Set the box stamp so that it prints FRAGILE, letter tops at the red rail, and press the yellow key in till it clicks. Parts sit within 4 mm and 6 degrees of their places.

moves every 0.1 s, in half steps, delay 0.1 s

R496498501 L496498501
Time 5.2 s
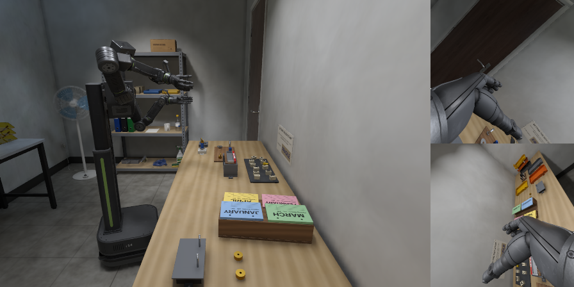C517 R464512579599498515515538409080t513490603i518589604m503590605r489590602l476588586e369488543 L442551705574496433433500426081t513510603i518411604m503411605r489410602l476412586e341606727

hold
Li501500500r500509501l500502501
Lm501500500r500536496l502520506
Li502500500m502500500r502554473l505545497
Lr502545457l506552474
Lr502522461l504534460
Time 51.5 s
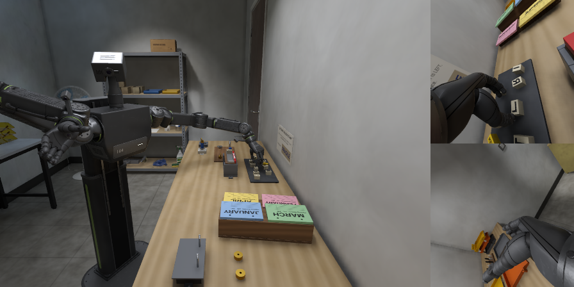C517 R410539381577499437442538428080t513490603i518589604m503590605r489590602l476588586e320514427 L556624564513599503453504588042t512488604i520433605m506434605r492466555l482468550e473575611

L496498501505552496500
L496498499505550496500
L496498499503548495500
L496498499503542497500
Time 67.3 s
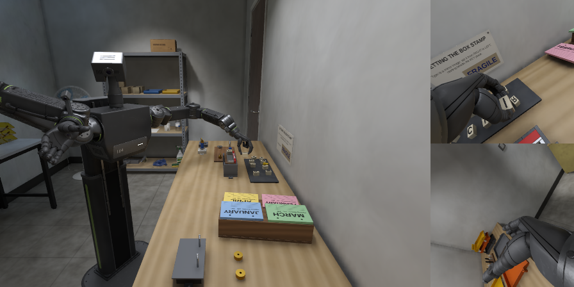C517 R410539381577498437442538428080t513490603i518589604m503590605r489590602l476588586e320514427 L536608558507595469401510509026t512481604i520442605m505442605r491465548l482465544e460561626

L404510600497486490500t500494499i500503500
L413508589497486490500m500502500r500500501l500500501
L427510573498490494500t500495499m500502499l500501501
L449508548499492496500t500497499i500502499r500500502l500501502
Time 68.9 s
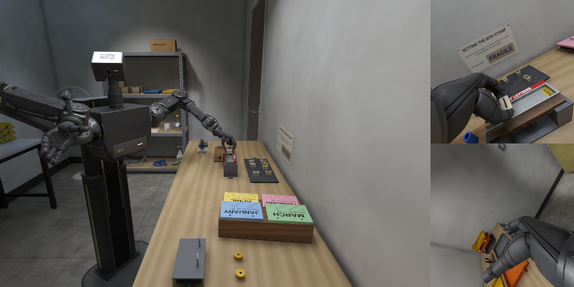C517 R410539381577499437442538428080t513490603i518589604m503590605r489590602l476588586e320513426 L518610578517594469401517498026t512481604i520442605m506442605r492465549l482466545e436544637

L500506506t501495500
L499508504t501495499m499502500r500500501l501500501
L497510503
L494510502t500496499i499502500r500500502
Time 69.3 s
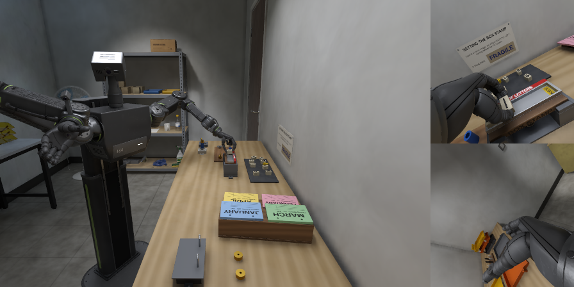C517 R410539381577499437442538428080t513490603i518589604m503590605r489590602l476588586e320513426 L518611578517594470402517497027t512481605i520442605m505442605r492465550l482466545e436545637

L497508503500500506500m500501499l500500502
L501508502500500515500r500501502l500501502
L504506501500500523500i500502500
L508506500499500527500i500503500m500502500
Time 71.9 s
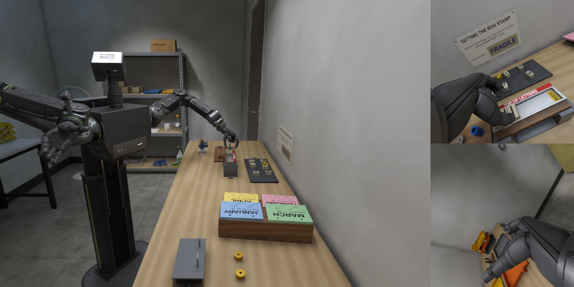C517 R410539381577499437442538428080t513490603i518589604m503590605r489590602l476588586e320513426 L520606580503595470400500490042t513488605i520433606m505433605r492466554l481466548e439541635

L547496526499452498500
L549498527500450500500
L549498527500448500500
L551498525500448500500
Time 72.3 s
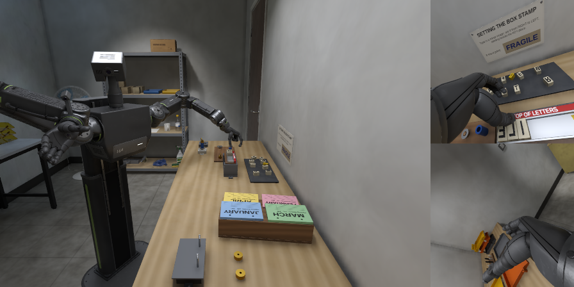C517 R410539381577499437442538428080t513490603i518589604m503590605r489590602l476588586e320513426 L528606584510595471406500466042t512488605i520433606m505433605r492466556l482467550e443544634

L551498525499448498500
L551498525499448498500
L549498527501448498500
L549498527502448499500
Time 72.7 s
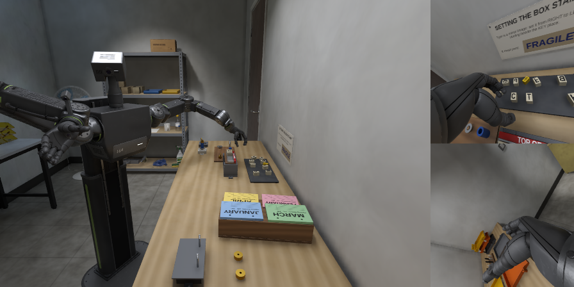C517 R410539381577499437442538428080t513490603i518589604m503590605r489590602l476588586e320513426 L537606588518595475419500441042t513488605i520433606m505433605r492466556l482467550e449550632

L549498525500448500500
L548500524500450500500
L541502519499458498500
L531504514502466499500
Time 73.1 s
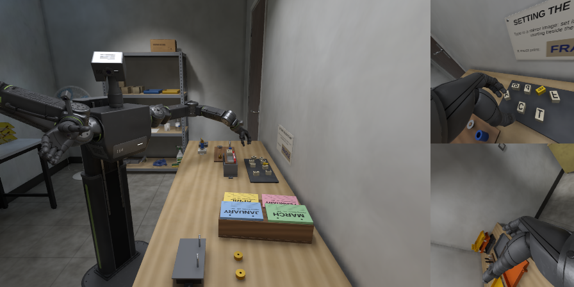C517 R410539381577499437442538428080t513490603i518589604m503590605r489590602l476588586e320513426 L545606593524595481438499421042t513488605i520433606m505433605r492466556l482467550e457558628

Re500502500 L522504512502474499500e529516477
L519506509500478500500e527502480
Re502498499 L520504511499478498500e525484478
Re502498501 L529514515499470498500e535478469
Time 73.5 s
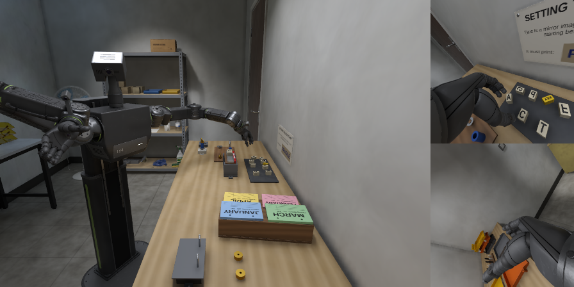C517 R410539381577499437442538428080t513490603i518589604m503590605r489590602l476588586e320514426 L549607595526595484451499413042t513488605i520433606m505433605r492466556l482467550e462562624

Re499500502 L539522520501462498500e546474456
L547528526502454499500e556480442
L550532529502450499500e559484431
L549538527502448499500e561494422
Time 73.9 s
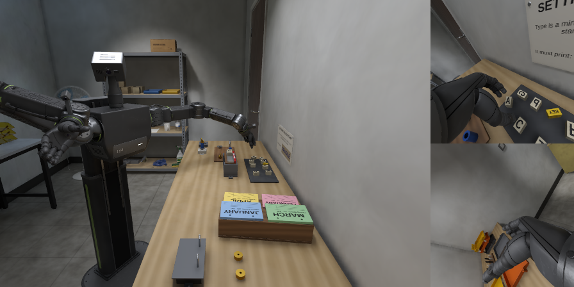C517 R410539381577499437442538428080t513490603i518589604m503590605r489590602l476588586e320513427 L556611598529595490469499405042t513488605i520433606m505433605r492466556l482467550e469559618

L549542525502448499500e563496409
L548544524502452499500
L544542523501456498500
L532540516501466498500
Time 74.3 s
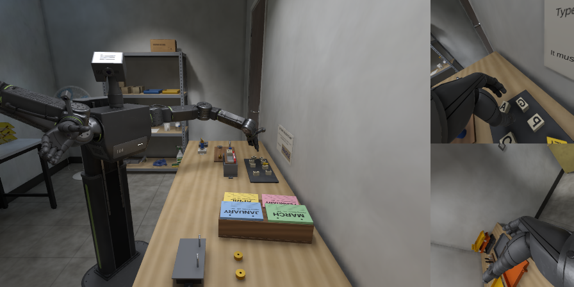C517 R410539381577499437442538428080t513490603i518589604m503590605r489590602l476588586e320513427 L564618602530595499496500400042t513488605i520433606m505433605r492466556l482467550e478558606

L519538509501478498500
L507530504500488500500
L501520504
hold
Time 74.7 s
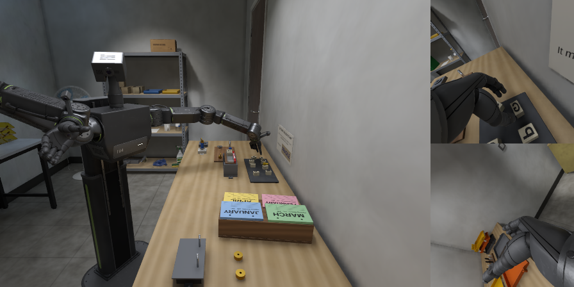C517 R410539381577499437442538428080t513490603i518589604m503590605r489590602l476588586e320513427 L567623604531595503509500400042t513488605i520433606m505433605r492466556l482467550e484562595

L498504501
hold
hold
hold
L504504501
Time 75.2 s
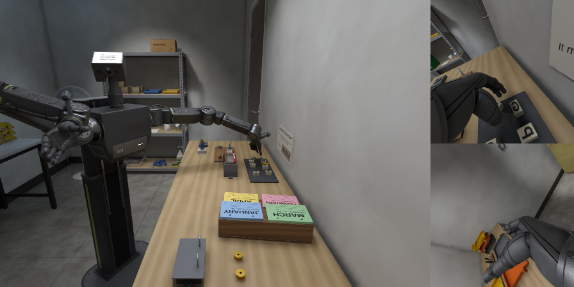C517 R410539381577499437442538428080t513490603i518589604m503590605r489590602l476588586e320513427 L567624604531595503509500400042t513488605i520433606m505433605r492466556l482467550e484563594

L511514501
L517530501500498500500
L517544501t500497500i500503500m500503500
L513544501t500495500i500505500m500505500
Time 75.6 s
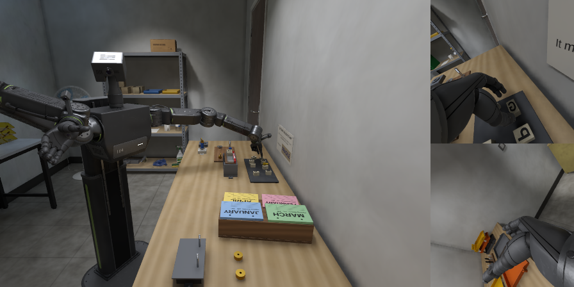C517 R410539381577499437442538428080t513490603i518589604m503590605r489590602l476588586e320513427 L569627604531595503509500400042t513488605i520433606m505433605r492466556l482467550e485565591

L506534500t500495500i500506500m500505500
L500520500t500495500i500506500m500505500
Lt500496500m500504500
Lt500493499i499504499m500504499r500500499l500500499
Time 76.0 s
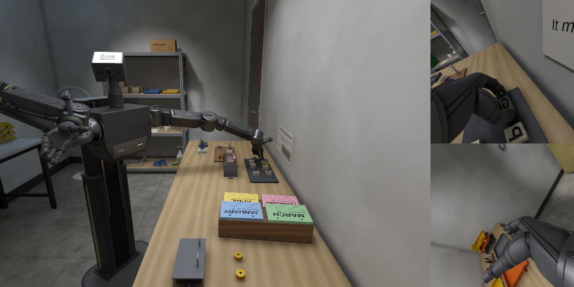C517 R410539381577499437442538428080t513490603i518589604m503590605r489590602l476588586e320513427 L571633604530595503510500400030t513483605i520440606m505439605r492466556l482467550e487570585

Lt501484496i499508498m500508497r500500498l500500498
Lt501484496i499509498r500500497
L498496501t501486497l501500498
L498490501t501488497i499507498m499506498r500500498l501500498
L496480501t501490498i499506499m499505499r500500498
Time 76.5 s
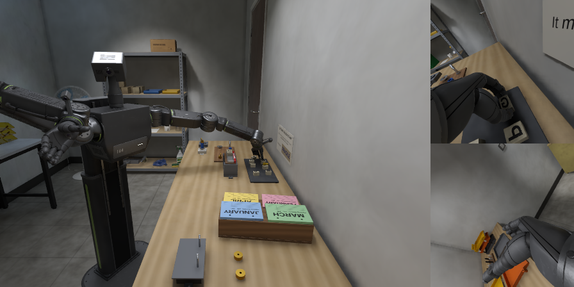C517 R410539381577499437442538428080t513490603i518589604m503590605r489590602l476588586e320513427 L571633604531595503510500400025t513480604i520442605m506442605r492466553l482467548e487570584

L496460501t501492498i499505499m499504499r500500498l500500498
L496446501t501493498i500504499m500503499r500500498l500500498
L498444501t501494499i500504499m500503499r500500498
L498456499t501495499i500503499r500499498l500499499
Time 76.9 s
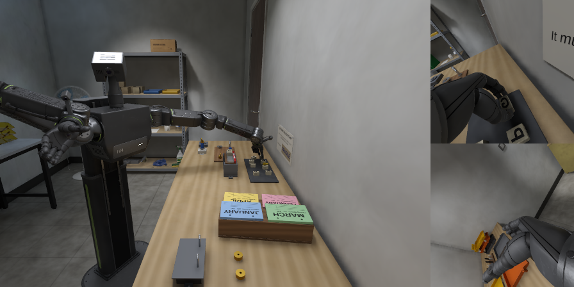C517 R410539381577499437442538428080t513490603i518589604m503590605r489590602l476588586e320513427 L571628605531595503510500400026t512480604i520442605m505442605r492467551l482467546e486567587

L498472501t500494499l500499499
Lt500493499
Lt500492499i499504500r499499499l500499499
Lt501491498i499504499
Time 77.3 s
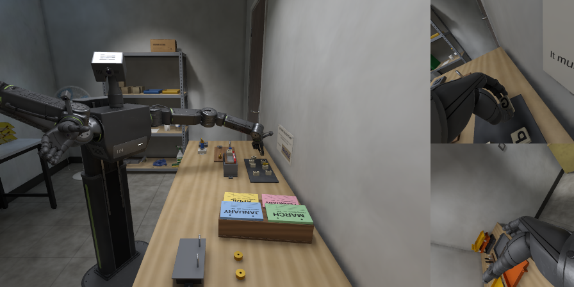C517 R410539381577499437442538428080t513490603i518589604m503590605r489590602l476588586e320513427 L571623604531595503510500400027t512481604i520442605m505442605r492466549l482466545e486565589

Li499505499
Lt501493499i500504499r500499499
L496496499
L496488499
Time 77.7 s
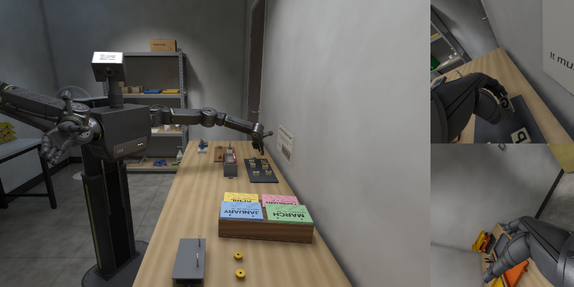C517 R410539381577499437442538428080t513490603i518589604m503590605r489590602l476588586e320513427 L571623605531595503510500400026t512480604i520442605m505441605r491465548l482465544e486564589

L494472500499502498500
Re502498499 L488442495501508498500e488460539
L478412490501516498500t500494499m500502500r500500501e476440561
L463394481503528497500t500495499i499503500l500501501e461424582
